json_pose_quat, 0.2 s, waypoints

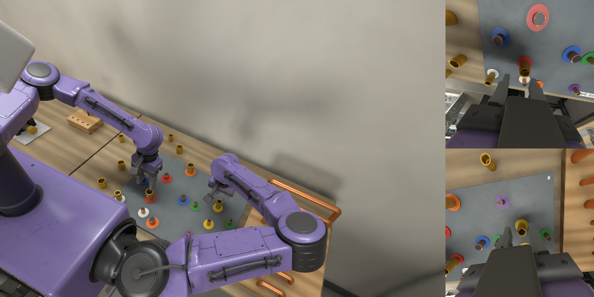R 463 -263 947, 16 0 -99, 0 -100 0, 36. L 367 1 965, -19 0 -98, 0 -100 0, 43. Base. Camera -39 -369 1741, 66 18 -73, 40 -91 14
{"right": {"position": [0.463, -0.263, 0.947], "rotation": [0.001, -0.997, -0.001, -0.083], "gripper": 0.036}, "left": {"position": [0.367, 0.001, 0.965], "rotation": [0.000, -0.995, 0.001, 0.095], "gripper": 0.043}, "base": [0.000, 0.000, 0.000]}

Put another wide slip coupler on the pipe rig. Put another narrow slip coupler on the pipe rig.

{"right": {"position": [0.506, -0.249, 0.946], "rotation": [-0.002, -0.997, -0.001, -0.083]}, "left": {"position": [0.387, 0.051, 0.971], "rotation": [0.003, -0.995, 0.005, 0.102]}, "base": [0.001, 0.000, 0.000]}
